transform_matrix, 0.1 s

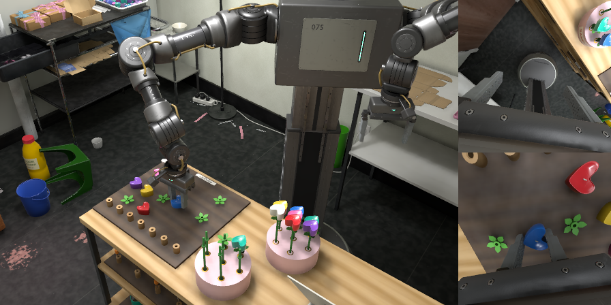R 390 -470 54, 0 0 -100, -52 -85 0, 37. L 365 130 321, 0 0 -100, 0 -100 0, 110. Camera 1430 -232 1043, -80 -6 -60, -7 100 0
right matrix: 0.853 -0.523 0.000 0.390 -0.523 -0.853 0.002 -0.470 -0.001 -0.002 -1.000 0.054; gripper: 0.037
left matrix: 1.000 0.001 -0.001 0.365 0.001 -1.000 0.000 0.130 -0.001 0.000 -1.000 0.321; gripper: 0.110

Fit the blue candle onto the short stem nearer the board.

right matrix: 0.943 -0.334 -0.008 0.417 -0.334 -0.943 -0.002 -0.447 -0.007 0.005 -1.000 0.101; gripper: 0.031
left matrix: 1.000 0.002 0.000 0.365 0.002 -1.000 -0.001 0.131 0.000 0.001 -1.000 0.321
